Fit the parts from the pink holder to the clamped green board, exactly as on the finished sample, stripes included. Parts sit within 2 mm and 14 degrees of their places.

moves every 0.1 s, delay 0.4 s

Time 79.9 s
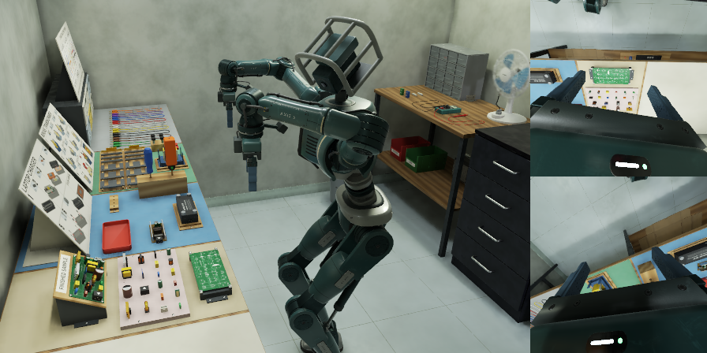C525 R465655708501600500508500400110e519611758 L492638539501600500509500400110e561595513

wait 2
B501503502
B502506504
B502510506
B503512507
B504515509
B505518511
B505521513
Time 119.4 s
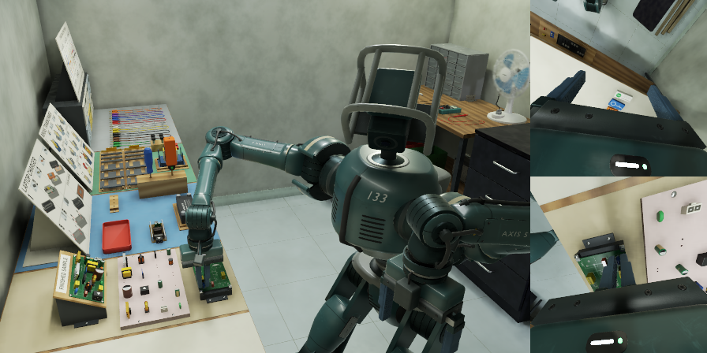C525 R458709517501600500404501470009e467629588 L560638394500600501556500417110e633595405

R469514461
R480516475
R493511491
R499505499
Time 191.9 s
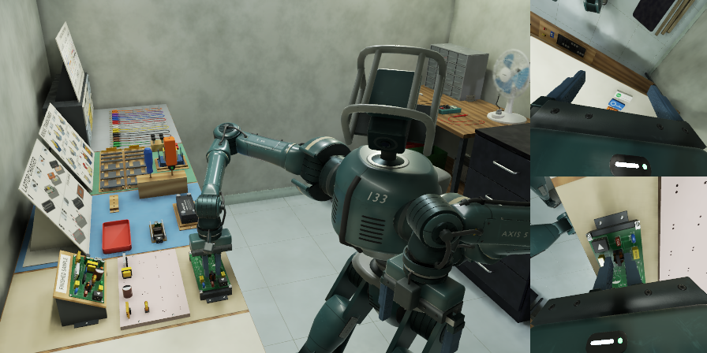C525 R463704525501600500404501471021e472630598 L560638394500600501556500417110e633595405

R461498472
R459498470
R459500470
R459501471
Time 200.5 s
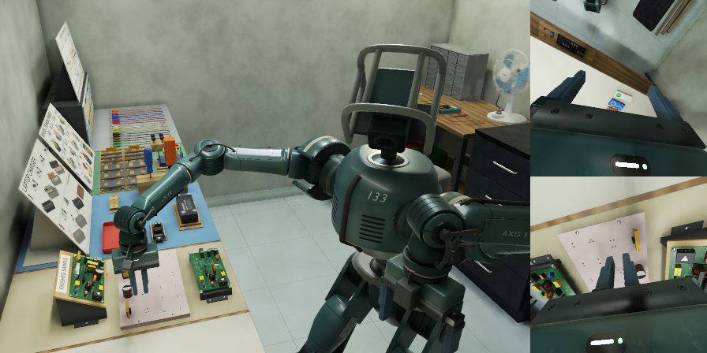C525 R415703497501600500404501471016e461632552 L560639394500600501556500417110e633595405

R500503501
hold
hold
hold
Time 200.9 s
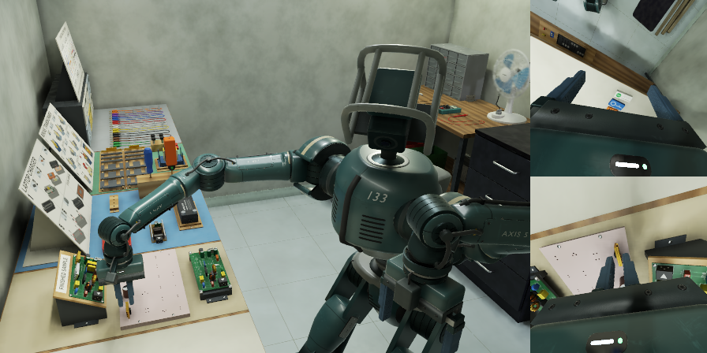C525 R411707493501600500404501471016e462636546 L560639394500600501556500417110e633595405

R500504500
R500508500
R500509500
R500506500
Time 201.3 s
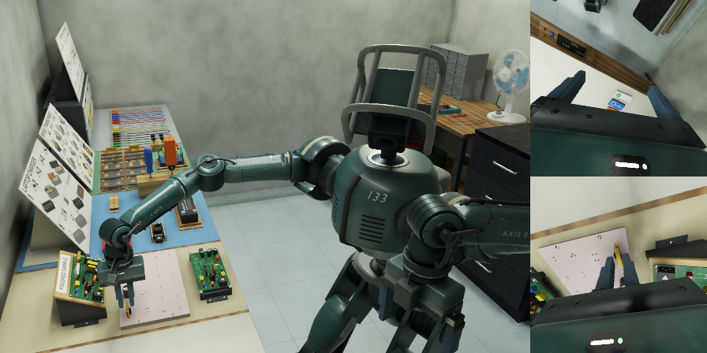C525 R411708494500600500404500471016e462636546 L560638394500600501556500417110e633595405

hold
hold
R500500500500500500484
hold
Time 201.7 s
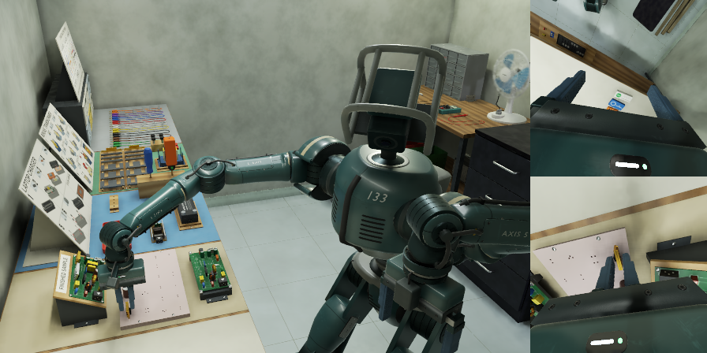C525 R411711493500600500404500471016e462637546 L560638394500600501556500417110e633595405

hold
hold
hold
hold
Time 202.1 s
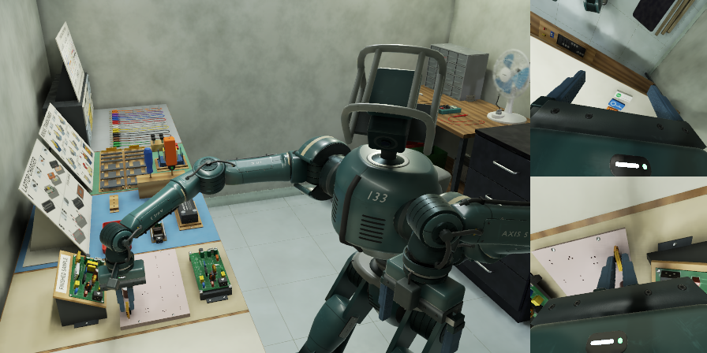C525 R411711493500600500404500471007e462637546 L560638394500600501556500417110e633595405

R500494500
R501488502
R505483509
R511482518
R518484530
R524487539
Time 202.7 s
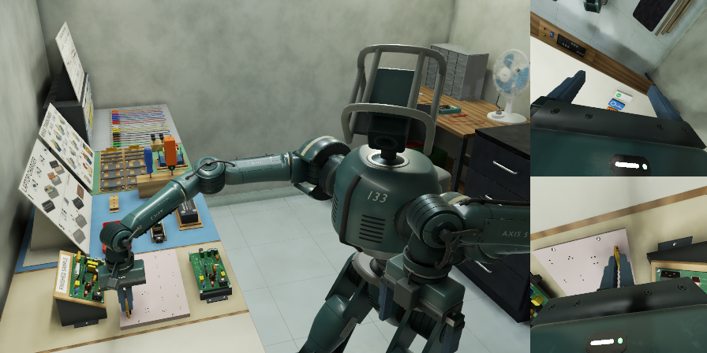C525 R411709494500600500404500471006e462636547 L560639394500600501556500417110e633595405

R528490545
R529492547
R530494548e514492555
R530496548
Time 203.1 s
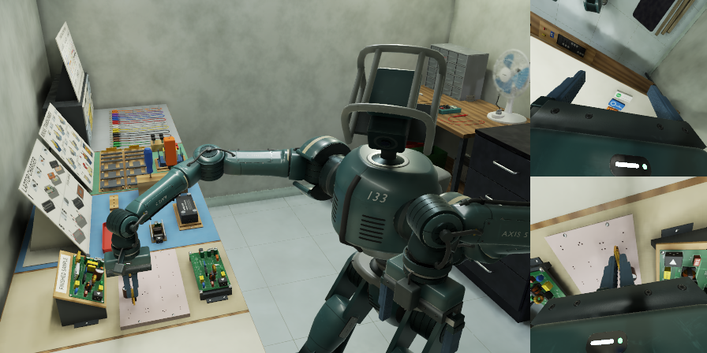C525 R416703503500600500404500471006e461630564 L560639394500600501556500417110e633595405

R530498548
R529499548
R528501547
R526504544
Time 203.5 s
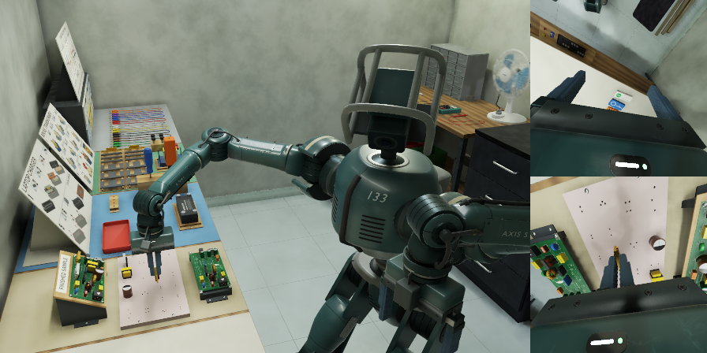C525 R429699522500600499404500471006e467627588 L560639394500600501556500417110e633595405

R521507536
R515509526
R509510514
R503508505
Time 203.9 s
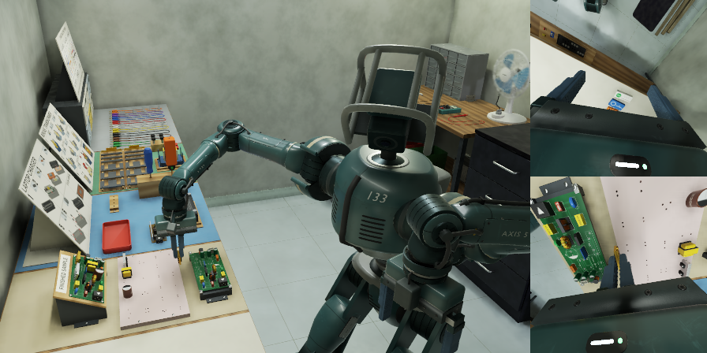C525 R441699541500600499404500471006e479631608 L560638394500600501556500417110e633595405

R500505500
hold
hold
hold
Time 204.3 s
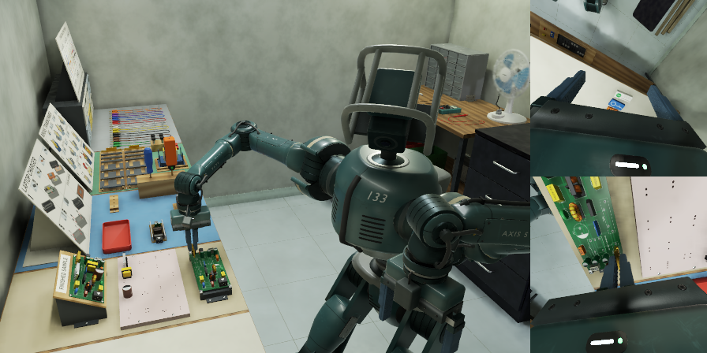C525 R447703550501600500404501471006e484634614 L560638394500600501556500417110e633595405

hold
R500504500
R500507500
R500508500
R500507500
hold
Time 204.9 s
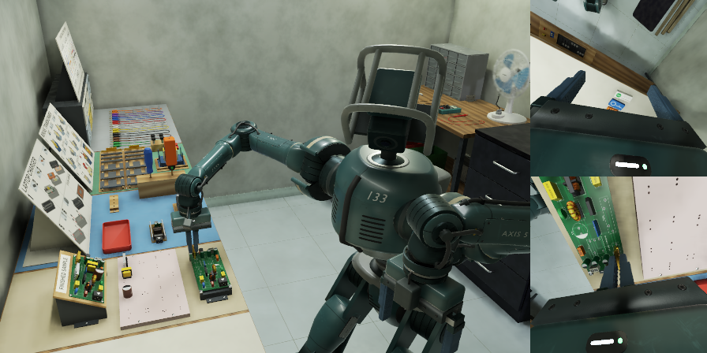C525 R447703550501600500404501471006e484634614 L560638394500600501556500417110e633595405

hold
hold
R500501500
R500502500500500500510
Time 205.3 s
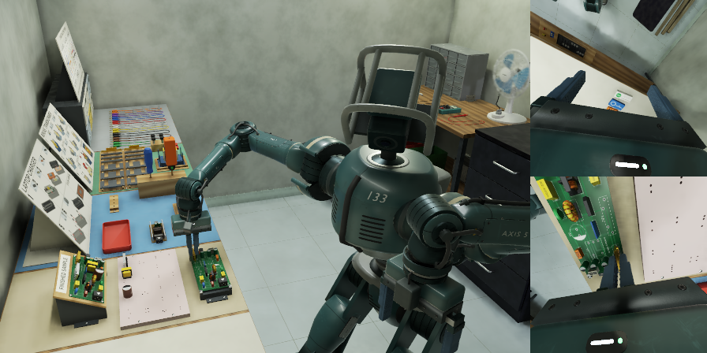C525 R447707550501600500404501471006e484634613 L560638394500600501556500417110e633595405

R500502500500500500505
hold
hold
R500499500
R500493500
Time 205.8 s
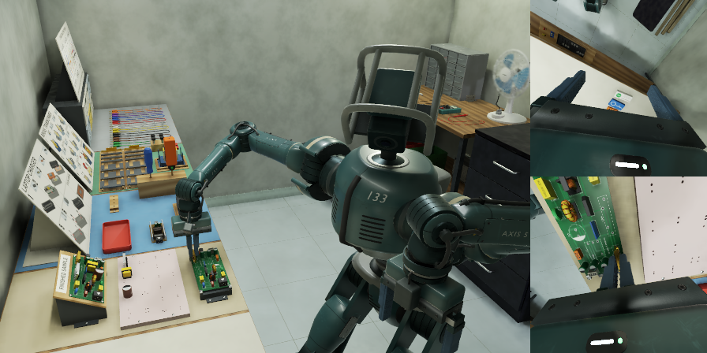C525 R447707550501600500404501471011e484634613 L560638394500600501556500417110e633595405

R498487500
R490486499
R480489499
R467493498
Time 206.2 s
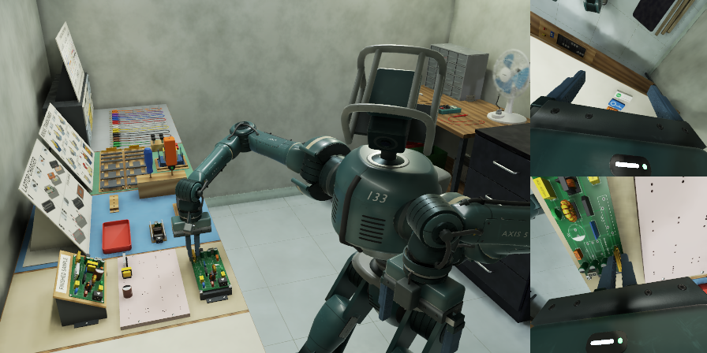C525 R447706550501600500404501471011e484634613 L560638394500600501556500417110e633595405

R456496498500500500505e483490479
R450498497e478489471
R447499497
R447502497
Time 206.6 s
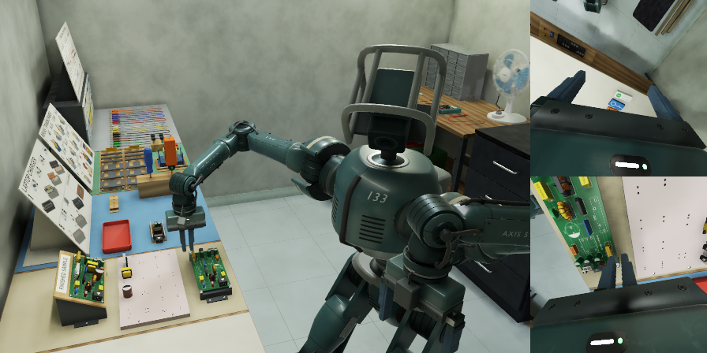C525 R437702550501600500404501471012e481633611 L560638394500600501556500417110e633595405

R447503497
R448504498
R451506498
R461509498
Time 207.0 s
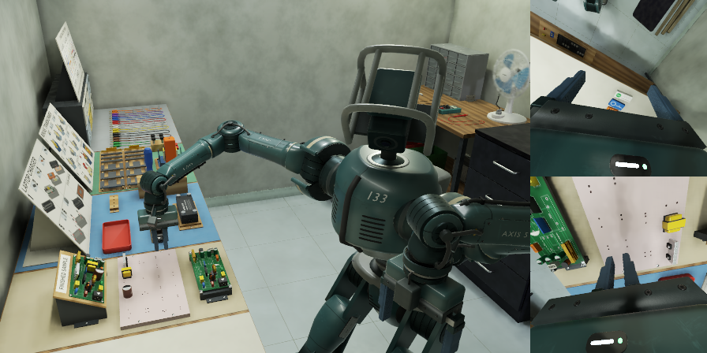C525 R415702549501600500404501471016e472629598 L560638394500600501556500417110e633595405

R472511498
R485511499
R495509500
R499505501
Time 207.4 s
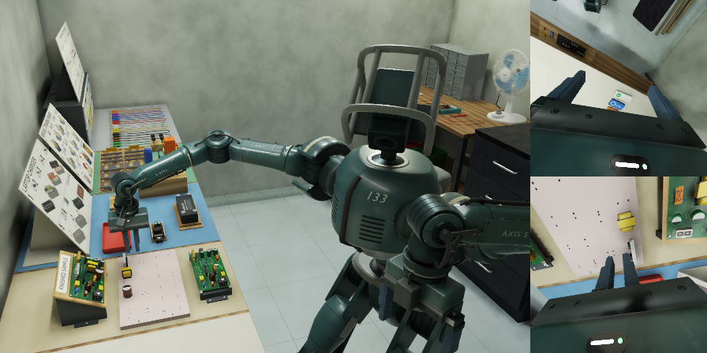C525 R398704548501600500404501471016e464633580 L560638394500600501556500417110e633595405

R500502501
R500501500
hold
hold
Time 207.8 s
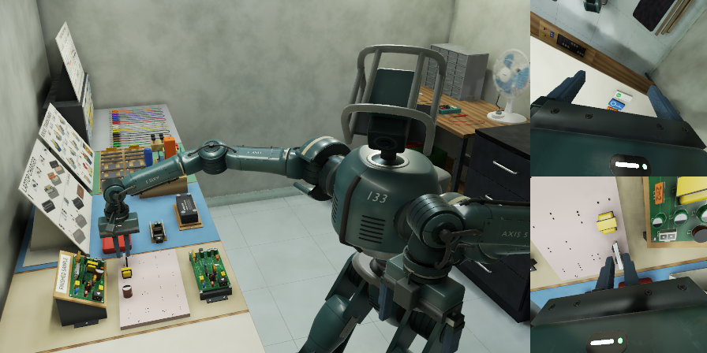C525 R394707548500600500404500471016e463636574 L560638394500600501556500417110e633595405

R500505500
R501509500
R501509500
R500505500
R500503500
hold
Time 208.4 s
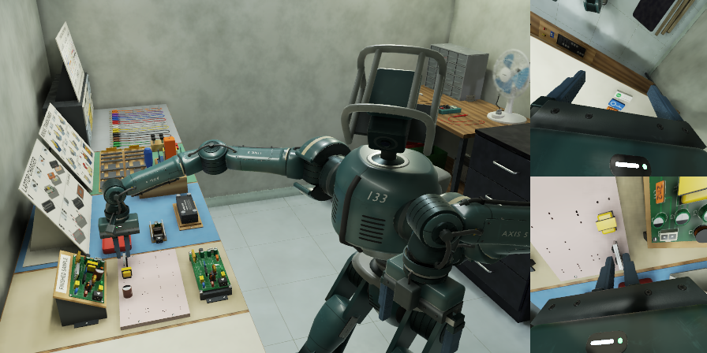C525 R394709548501600500404500471016e462637574 L560638394500600501556500417110e633595405

R500500500
R500500500500500500484
hold
R500500500
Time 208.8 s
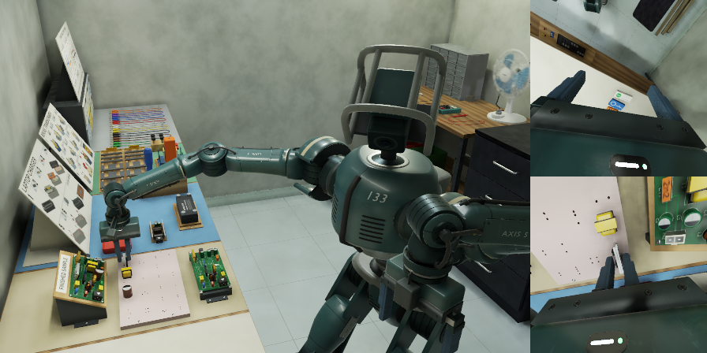C525 R394711548500600500404500471016e462637574 L560638394500600501556500417110e633595405

hold
hold
hold
R500494500
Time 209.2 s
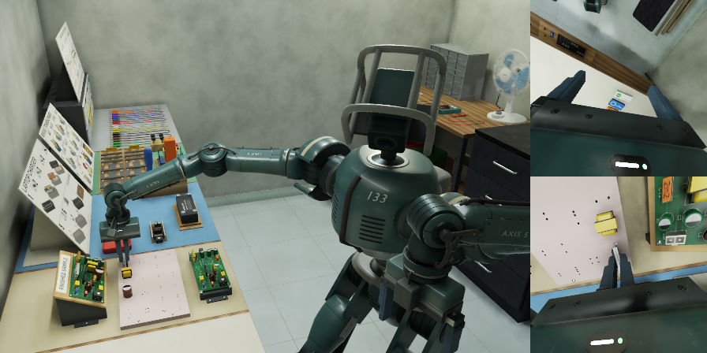C525 R394711548500600500404500471007e462637574 L560638394500600501556500417110e633595405

R501488500
R508483498
R518482496
R530484494
R540487492e512483534
R546490490
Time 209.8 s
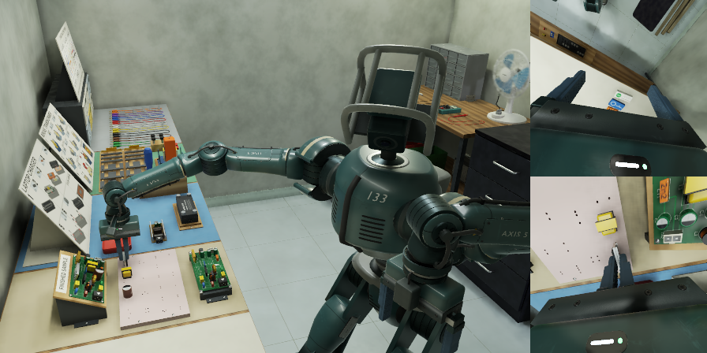C525 R395707548500600500404500471006e463635576 L560639394500600501556500417110e633595405

R548492489
R548495489
R548496489
R549497489
